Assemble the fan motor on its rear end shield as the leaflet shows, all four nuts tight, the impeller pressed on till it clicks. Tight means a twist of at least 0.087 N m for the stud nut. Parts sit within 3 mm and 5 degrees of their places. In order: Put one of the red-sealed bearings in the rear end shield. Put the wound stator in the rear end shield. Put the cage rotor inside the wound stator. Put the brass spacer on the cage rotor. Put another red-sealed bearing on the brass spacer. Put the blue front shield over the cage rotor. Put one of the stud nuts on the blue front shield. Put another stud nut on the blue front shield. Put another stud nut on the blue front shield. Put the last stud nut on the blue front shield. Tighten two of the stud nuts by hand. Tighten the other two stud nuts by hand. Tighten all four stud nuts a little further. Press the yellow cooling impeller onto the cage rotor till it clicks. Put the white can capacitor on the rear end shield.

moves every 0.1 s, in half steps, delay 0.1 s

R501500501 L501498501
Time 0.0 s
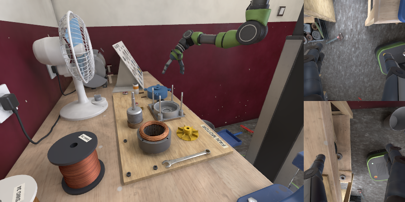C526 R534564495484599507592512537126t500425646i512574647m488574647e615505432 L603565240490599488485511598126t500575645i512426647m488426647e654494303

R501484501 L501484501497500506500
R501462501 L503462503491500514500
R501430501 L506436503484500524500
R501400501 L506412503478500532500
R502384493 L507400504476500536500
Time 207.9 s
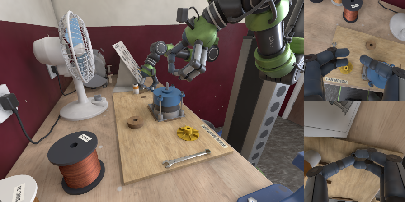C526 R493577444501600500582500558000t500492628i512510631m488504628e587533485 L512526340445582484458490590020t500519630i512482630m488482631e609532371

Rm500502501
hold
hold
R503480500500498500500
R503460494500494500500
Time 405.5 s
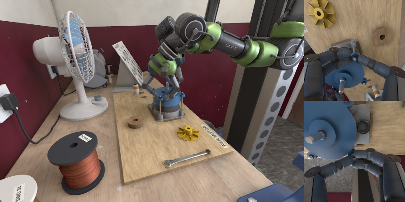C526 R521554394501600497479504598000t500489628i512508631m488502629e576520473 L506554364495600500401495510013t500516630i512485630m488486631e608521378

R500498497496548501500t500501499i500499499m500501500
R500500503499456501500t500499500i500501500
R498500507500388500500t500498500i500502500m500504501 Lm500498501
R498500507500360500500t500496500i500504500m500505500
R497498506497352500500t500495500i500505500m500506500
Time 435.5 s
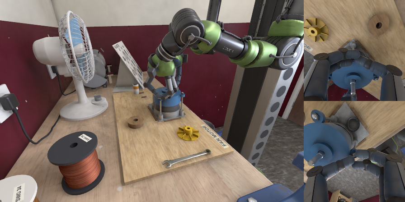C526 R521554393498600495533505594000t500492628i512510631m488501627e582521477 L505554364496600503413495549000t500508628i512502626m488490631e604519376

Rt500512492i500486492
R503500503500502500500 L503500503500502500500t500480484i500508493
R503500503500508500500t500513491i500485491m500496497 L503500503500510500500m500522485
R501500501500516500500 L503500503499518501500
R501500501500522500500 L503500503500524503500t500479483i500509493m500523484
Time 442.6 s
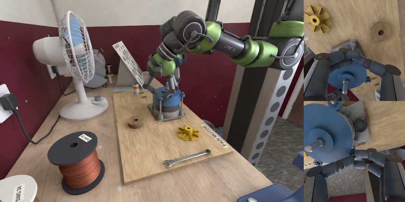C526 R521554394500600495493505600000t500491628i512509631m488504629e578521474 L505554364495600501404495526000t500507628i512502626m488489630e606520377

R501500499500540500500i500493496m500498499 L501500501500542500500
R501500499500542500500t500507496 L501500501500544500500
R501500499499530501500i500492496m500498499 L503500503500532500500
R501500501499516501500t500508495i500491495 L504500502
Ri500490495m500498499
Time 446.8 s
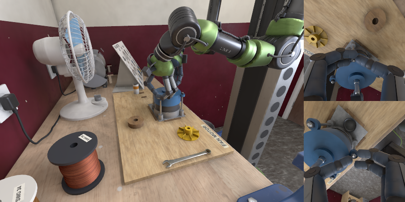C526 R521554393498600496547505588005t500488629i512513631m488507628e582521477 L504554364496600503423495563004t500511628i512495627m488485631e601519375

R504496502m500506502 L507498502501502501500m500499500
Rm500505502 L508498503
Rm500503501 L508498503i500497501
hold
R501498501
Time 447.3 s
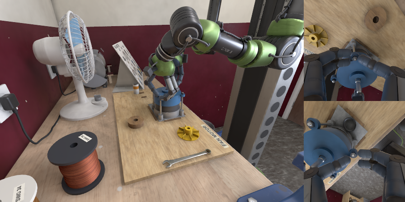C526 R522553393497600495548505588013t500484629i512515631m488514630e582521477 L505553365496600504423494564013t500516629i512486630m488485631e602519375

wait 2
R501482501500496500500 L503476500500496500500
R500466503500488500500t500499500i500501499m500502500 L507458499500488503500t500501500i500499500m500499500
R493460507499476501500 L527456491500476503500
R484468509499466501500 L547470483500466503500
R476478512500458500500 L566484482500458503500t500501500
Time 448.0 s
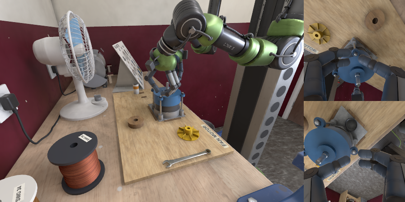C526 R521549393498600495542506590015t500483629i512516630m488515630e581521476 L506549364495600504419494559014t500516629i512485630m488485631e603519375

R473488512500456500500 L571494488501456504500
R470494515500456500500 L566498506503454503500
R466498516500456500500 L557498523501454501500
R463496513500456500500 L548498540500454503500
R464498509500456500500 L543500548500458503500
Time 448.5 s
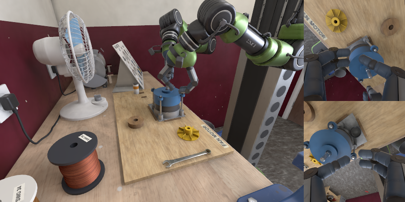C526 R515547396499600494512506599016t500483629i512516630m488516630e576520473 L520547363492600503405491530016t500517629i512484630m488484631e619522380

R467498503500456500500 L533508541500468503500
R470498498500454500500 L522516526500480503500
R473498492500454500500 L512516513
R475498488500456500500 L506510506500496500500
R478498485500456500500
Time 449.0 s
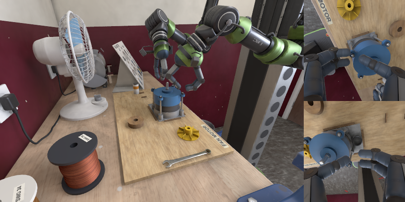C526 R508546396501600494478506597016t500483629i512516630m488516630e567518468 L526549370489599500401489508016t500517629i512484630m488484631e630522382

R479498481500456500500
R481498477500456500500
R482498475500456500500
R482498475500456500500
R484500477500458500500
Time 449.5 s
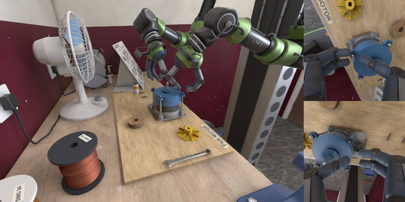C526 R503546392502600495447505585016t500483629i512516630m488516630e558513461 L526549370490599500401490507016t500517629i512484630m488484631e631522382

R488508481500468500500
R492514488500478500500
R497514494
R500506500
hold
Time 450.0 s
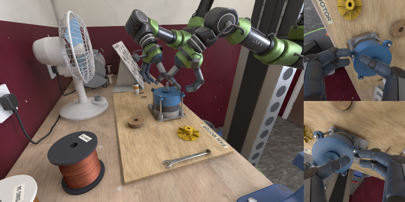C526 R500548388504600496430505571016t500483629i512516630m488516630e552509456 L526549370490599500401490508016t500517629i512484630m488484631e631522382

hold
R503504503501520501500 L501504504500530500500m500501500
R503510503501540501500t500504498i500497499m500497499 L500508506500560500500t500496498i500503499m500503499
R503512503500554500500t500501500i500498500m500498500 L498512504501582501500t500499500i500501500m500501500
R503512500500558500500t500506496i500496498m500496498 L498512504501590501500t500494497i500504498m500504498
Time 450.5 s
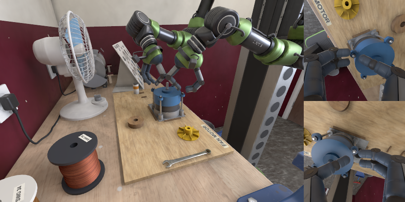C526 R500550388503600496437505577015t500484629i512516630m488516630e554510457 L526550370490600502403490522015t500517629i512485630m488485631e630522382

R503512500500558500500t500499501i500501501m500500501 L496512504501592501500t500500501i500500501m500499500
R503514500499554501500i500501501 L496512504501588501500t500501501m500499500
R501508499499538501500 L496508501501562501500
hold
hold
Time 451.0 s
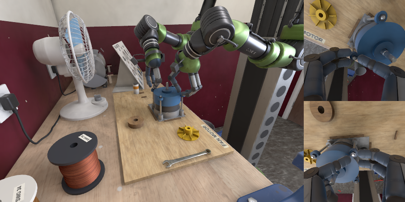C526 R500553388501600495472505596013t500485629i512515630m488514631e560514461 L525553371493599508435489575012t500515629i512486631m488486630e620522380

hold
hold
hold
R503502503t500503499i500498499m500498499 L501500501t500498499i500502499m500501500
R503506503t500510494i500492496m500492496 L501504501t500490494i500508496m500507497
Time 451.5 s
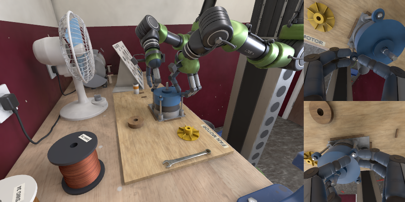C526 R500553387501600495475505597013t500484629i512515631m488514631e560514462 L525553371493599509438489578013t500516629i512486631m488485630e619522379

Rt500505500i500495500m500495500 Lt500495501i500505500m500504501
Rt500503501i500496501m500496501 Lt500497502i500504501m500504501
Rt500496503i500498502m500497502 Lt500499503i500503502m500503502
Ri500496501m500496501 Lt500496501i500504501m500505501
Ri500495500m500495500 Lt500501500i500504500m500502500
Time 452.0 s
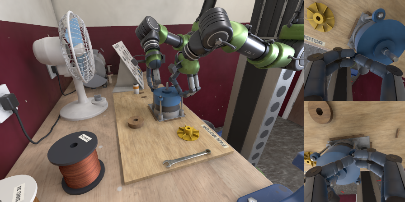C526 R500553388501600495474505597002t500489629i512509630m488508631e561514462 L525554371493599509438489578001t500509629i512492631m488490631e619522380

Rt500506497i500496498m500496498 Lt500497498i500502498m500503498
Rt500517488i500489492m500490492 Lt500495497i500503498m500505497
Rt500525479i500482486m500484487 Lt500494497i500503498m500506497
Rt500524477i500479483m500484487 Lt500494497
R501498501500504500500t500524478i500476483m500487491 L501500501499504499500i500502499
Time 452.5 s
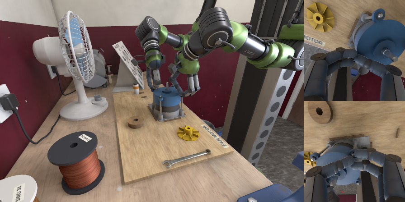C526 R500554387501600495474505597000t500491627i512509631m488498625e561514462 L525554371493599509438489578000t500508629i512497629m488490632e619522380

R501498501500516500500 L501500501499516499500t500493496i500502499m500507496
R501496501500530500500 L501500501500530500500m500508496
R501498501499540501500i500475482 L500500503500540500500t500492496i500502499
R500498500499544501500 L500500503500542500500t500492495m500509495
R501498501499532501500 L503500503500532500500t500491494i500502498
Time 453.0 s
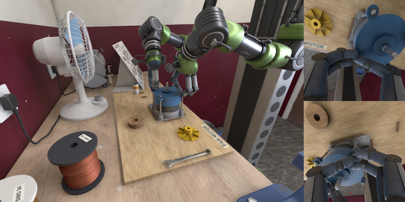C526 R500554387500600496491504600000t500492627i512510631m488496625e562515463 L525553371495599509452489587000t500508629i512498629m488490632e616522378

R500498503
hold
Lt500490493i500503498m500510494
hold
Lt500489493i500504498m500511494
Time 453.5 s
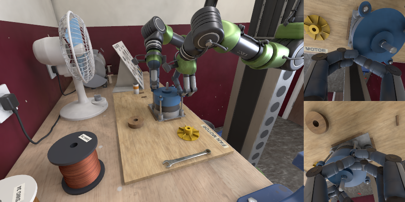C526 R500554387499600495502505600000t500492627i512510631m488496625e564516464 L525554372496599510462489592000t500508629i512499628m488490632e613521377

R500498503499506499500 L503500500500508500500
R500498503500514500500 L501500501500522500500t500488492m500512493
R500498503500522500500 L503500503500536500500
R500498503499526501500 L503500503499542501500t500487491i500504497m500513492
R500498503499522501500 L503500503500538500500
Lt500486490i500505497m500514492
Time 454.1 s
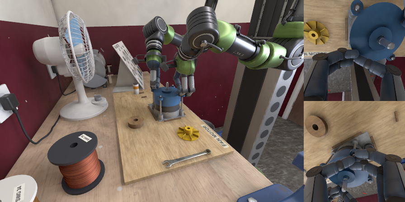C526 R500554387499600496512505599000t500492627i512510631m488496625e566516464 L525554372497599510478489597000t500508629i512500628m488490632e609521376

hold
hold
Lt500485489i500505496m500515491
hold
R500498503499504499500t500524479i500474480 Lt500484488i500506496m500516491
R500498503499510499500
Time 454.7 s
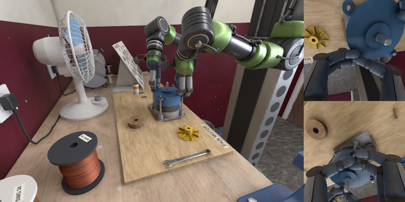C526 R500554387498600495517505598000t500492627i512510631m488496625e566517464 L525554372499599511488489599000t500508629i512500627m488490632e607520375

R500498503500518500500 Lt500483487i500506495m500517490
R501498501500524500500
R501498501500526500500 Lt500482486i500507495m500517489
hold
R500498503499510501500
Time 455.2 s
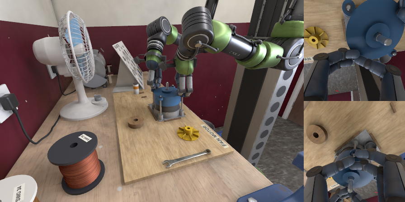C526 R500553386498600496530505595000t500492627i512510632m488496625e567517465 L525554372499599511488489599000t500508629i512501627m488490632e607520376

Lt500481485i500508494m500519488
hold
Lt500480484
hold
R500498503500502500500 L501498501t500479483i500509493m500520487
hold
Lt500479482m500521486
hold
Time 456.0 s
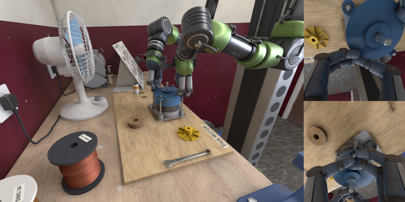C526 R500553386498600496532505595000t500492627i512510632m488496625e568517465 L525554372499599511488489599000t500507629i512502627m488490632e607520375

Lt500478481i500510492m500522485
Rt500523480i500473479
hold
Lt500477479i500510491m500523484
Rt500518487i500480486m500492494 Lt500483486i500507494m500517490
Rt500506497i500493497m500498499 Lt500494497i500502499m500506498
Rt500499500i500501500m500501500 Lt500501500i500499500m500499500
Rt500498500i500502500m500502500 Lt500503500i500498500m500498500
Rt500496500i500504500m500503499 Lt500504500i500497499m500496500
Ri500503500m500508501 Lt500505500i500495500m500495500
Rt500498501m500511503 Lt500503500i500490501m500498499
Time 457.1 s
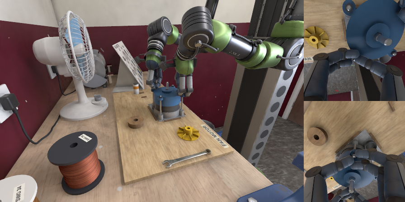C526 R500553387498600496533505594000t500490628i512511632m488498626e568517465 L525553372499599511488489599000t500510629i512500628m488488632e607520375

Ri500500499m500511504 Li500490502m500501499
Rt500496501i500502499m500511503 Lt500503500i500489502m500499499
R503496503500502500500t500496501 L504498502i500493502
R503492503499502499500 L504498499499500501500
L504498499i500498501
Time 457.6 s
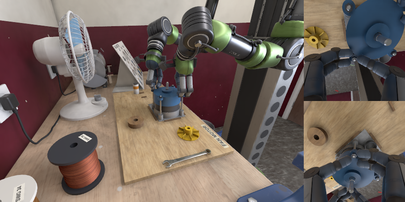C526 R500553387498600496533505594011t500485629i512514631m488513630e568517465 L525553372499599511488489599011t500515629i512487630m488486631e607520375

hold
hold
R501498501500496500500i500499500 L501498501499494499500i500501500m500501500
R501500501500478500500t500502499i500498499m500499499 L503498500499460499500t500498499
R501500504501454501500t500507497i500495498m500495498 L503498500499422499500t500494497i500504498m500504498
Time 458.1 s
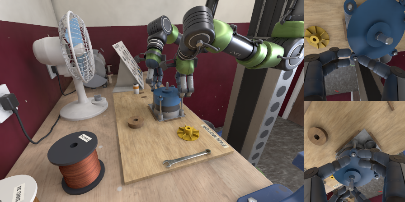C526 R500553387499600495533505594014t500484629i512515631m488515630e568517465 L525553372498599510487490599013t500516629i512486630m488485631e608520376

R503498506500438500500t500502499i500498499m500498500 L506498500500394500500t500498499i500502499m500502499
R503496506499436501500t500507496i500494497m500495498 L507496499500382500500t500501501i500500501m500500501
R501498504499454501500t500497502i500502501m500502501 L507496499500378503500i500498501m500499501
Rm500502501 L507496499498384504500
L504498502498418504500
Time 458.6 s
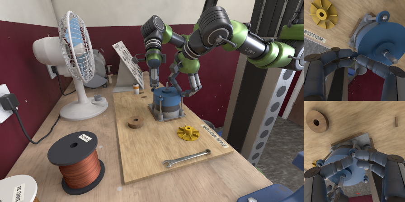C526 R500553387500600495496505600003t500490626i512510629m488511629e564516464 L526553371494600507425491566010t500514629i512487630m488487630e622522380

hold
L500498500
hold
hold
hold
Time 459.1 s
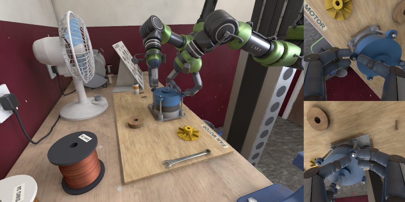C526 R500553387500600495493505600011t500485629i512513630m488513630e563515463 L526553371491600503407490535011t500515629i512486630m488487631e629522382

R504500502t500502499i500499500m500499500 L504502502t500498499i500502499m500502499
R504504502t500509495i500493497m500493497 L504504502t500491495i500507497m500507497
Rt500505500i500495500m500496500 Lt500496500i500505500m500505500
R501502501m500496501 L501502501t500497501m500504501
Rt500497503i500497502m500497502 Lt500503503i500503502m500498502
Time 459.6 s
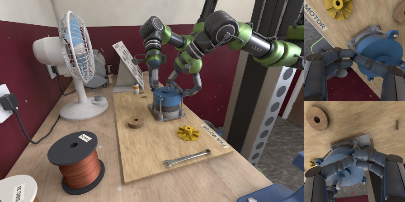C526 R500553387500600495493505600001t500491628i512509629m488509629e563515463 L526554371491600503407490535001t500509627i512491629m488491630e629522382

Ri500497501m500496501 Li500504501
Ri500496501m500496500 Lt500500501i500502500m500501499
Rt500512492i500494496m500493495 Lt500496498i500501498m500504498
Rt500522483i500487491m500486489 Lm500505498
R501500499500502500500t500526476i500482486m500482485 L501500501500502500500i500500499
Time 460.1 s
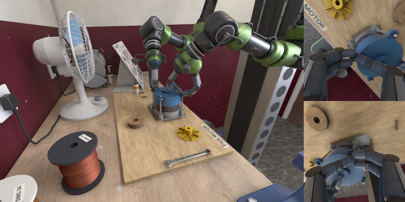C526 R500553387500600495493505600000t500490629i512506629m488503628e563515464 L526554371491600503407490535000t500509629i512494630m488490630e629522382

R501500501500514500500i500480486m500487490 L501500501500514500500t500498499
R501500501500530500500t500525477i500478485m500488492 L500500503500530500500t500497499i500501500
R501500501499540499500m500489492 L499500501500542500500
R501500501499542499500 L499500501500544500500t500496498m500505498
R501500501500532500500i500477484 L500500503500530500500i500502499
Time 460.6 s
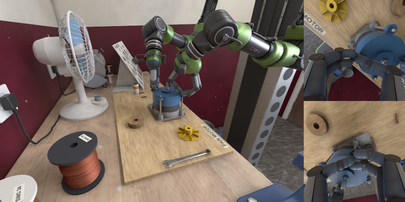C526 R500553387499600495510505599000t500492628i512508629m488497625e565516464 L526554371491600505414490551000t500509628i512495629m488491631e627522382

L500500503500516500500t500495497m500506497
Li500502499
Lt500494496m500507496
Li500502499m500508496
hold
R503500503500506500500 L501500501500508500500t500492496i500502499
R503500503500514500500 L500500503500522500500
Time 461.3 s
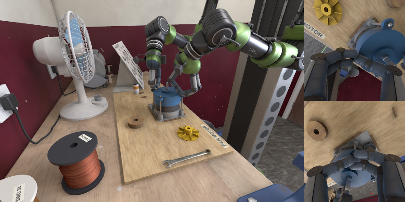C526 R500553387498600495520505598000t500492628i512508630m488497625e566517464 L525554371492600506420490559000t500508628i512497628m488490631e624522381

R503500503500520500500 L500500503500536500500t500491495i500502499m500509496
R503500503500524500500 L500500503500544500500t500491494i500503499m500510495
R503502503500522500500 L500500503500538500500
L501500501500524500500t500490493i500503498m500512494
R504502504t500521481i500484489m500489492
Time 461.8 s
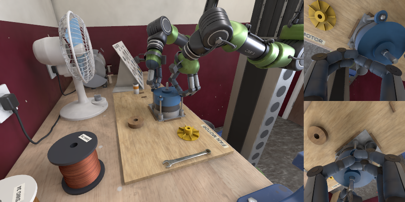C526 R500553386498600495532505595000t500497625i512501627m488496624e567517465 L525554371494600508436490576000t500508628i512499628m488490631e620522380

Rt500506498i500495500m500496500 Lt500489493i500503498
Rt500506499m500497501
Rt500499504i500501503m500503504 Lt500488492i500504498m500513493
Rt500491508i500507506m500509506
Ri500507505 Lt500487490i500504497m500514492
hold
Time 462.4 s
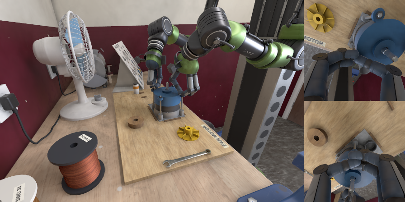C526 R500553387498600495535505594000t500503624i512498627m488497627e568517465 L525554371494600508439490579000t500508628i512500627m488490631e618522379

Lt500486490i500505497m500515492
L503500503500502500500
L503500503500516500500t500485489i500505496m500516491
L501500501500530500500
L500500503500542500500
L501500504500544500500t500484488i500506496m500517490
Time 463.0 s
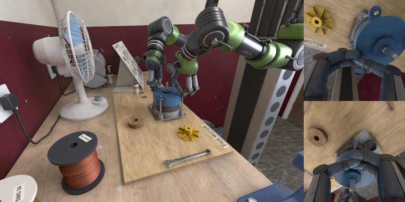C526 R500553387498600496535505594000t500502625i512499628m488498628e568517465 L525554371495600508448490585000t500508628i512500627m488490631e617522379

L503500503501532501500
Lt500483487i500506495m500518489
hold
hold
Lt500482485i500507494m500519488
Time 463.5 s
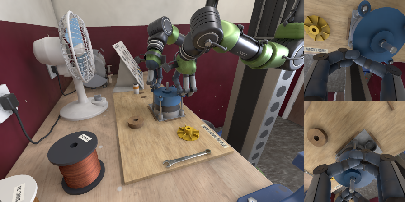C526 R500553387498600496535505594000t500502625i512499628m488498628e568517465 L525554372496599510464490593000t500508628i512501627m488490631e613521377

hold
L503498500
Lt500481484i500508494m500520487
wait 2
Lt500487491i500505496m500514493
Rt500490505i500508503m500509503 Lt500498498i500501499m500503499
Rt500487505i500511503m500512503 Lt500501500i500498500m500499500
Rt500485504i500513502m500514503 Lt500503500i500497500m500497500
Rt500485505i500512503 Lt500504500i500496500m500495500
Li500492501m500497500
Lt500502501i500491503m500499500
Rt500491505 Lt500501501i500492503m500501500
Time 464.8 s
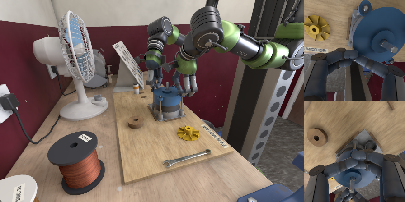C526 R500553387498600495535505594000t500494625i512507628m488507629e568517465 L525554371496599510464490593003t500512628i512497627m488487631e613521377

Rt500494502i500506502m500505501 Lt500504501i500492502m500498500
R501498501i500506501 Li500494501
R504494502497500500500t500498500i500504500 L501496501
R504494502i500501500m500501500
hold
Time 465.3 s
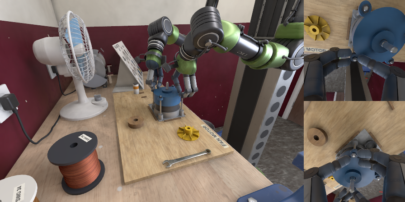C526 R500553387498600495535505594014t500484630i512515631m488515631e568517465 L525554371496599510464490593013t500516630i512486630m488485631e613521377

hold
hold
L503500500500458500500t500499500i500501500m500502499
L504498499500414500500t500496498i500502499m500503498
L507498499500384500500t500499499i500500501m500501499
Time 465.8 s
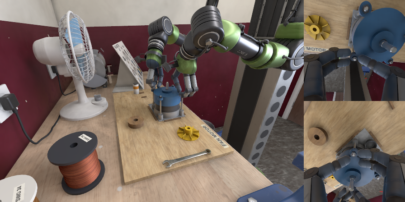C526 R501553387498600494535506593014t500484630i512515631m488515631e568517465 L525553371496599509458490590014t500516630i512485630m488485631e614521378

L510496499499376501500t500495497i500504498m500504498
L508498500499374501500t500501501i500500501m500500501
L507496502500382503500
L501496501498416504500i500499501
L500496500498456504500
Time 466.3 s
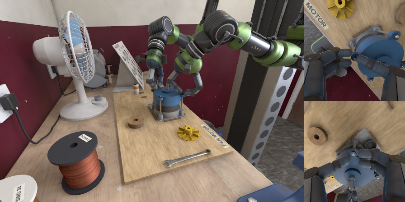C526 R501553387498600494535506593014t500484630i512515631m488515631e568517465 L527553371492600503403491525009t500513629i512487630m488487630e630522382

hold
R501498501
hold
hold
L503502503t500498499i500502499m500502499
L503506503t500491495i500507497m500507497
